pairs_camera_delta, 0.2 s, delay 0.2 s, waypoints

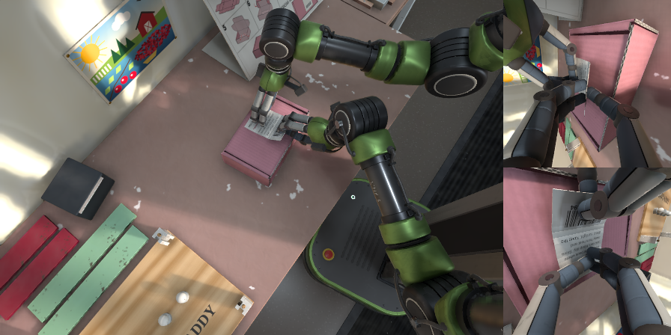R 25 -128 825, -27 77 58, -40 46 -79, 0, tips 0 2 142, 12 8 147, -12 8 147. L 87 -97 796, -68 -20 71, 53 53 66, 0, tips 0 6 146, 12 -7 146, -12 -7 147. Base. Camera 826, -3 -32 -95

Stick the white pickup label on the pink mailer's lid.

R: position x=+0 y=+4 z=+6 rotation rx=+0.0 ry=+0.4 rz=-0.1 thumb thumb_x=+0 thumb_y=+0 thumb_z=+0 index index_x=+0 index_y=-6 index_z=-2 middle middle_x=+0 middle_y=-4 middle_z=-2 | L: position x=-1 y=+0 z=+0 rotation rx=+0.1 ry=+0.1 rz=+0.0 thumb thumb_x=+0 thumb_y=-8 thumb_z=-3 index index_x=+0 index_y=+5 index_z=-2 middle middle_x=+0 middle_y=+9 middle_z=-4 | base forward=-1 left=+1 turn_left=+0.0
